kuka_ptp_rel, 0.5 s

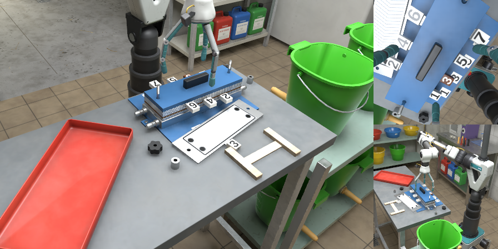R joints 129 59 -108 133 110 -87 -100, 451 -215 110, 0 0 -100, -99 15 0, 142, tips 0 -77 200, 67 39 200, -67 39 200. Torso joints 285. Base. Camera 987 -841 587, -51 58 -63, 72 69 7

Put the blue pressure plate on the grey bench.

PTP_REL {A1 -1.05, A2 0.12, A3 -0.61, A4 0.49, A5 -1.45, A6 0.85, A7 0.28}
GRIP(142.6)
